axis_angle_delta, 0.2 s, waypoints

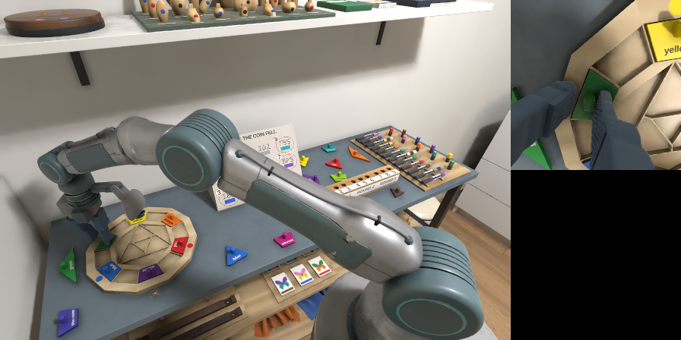R 719 247 854, -3 -3 -100, -74 -67 4, 22. Base. Camera 68 364 1467, 53 -61 -59, -75 -66 1

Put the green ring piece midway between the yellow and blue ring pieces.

position: -1.1 -1.3 2.7; rotation: 0.55 -0.77 -0.33 0.1
base: 0.0 0.0 0.0
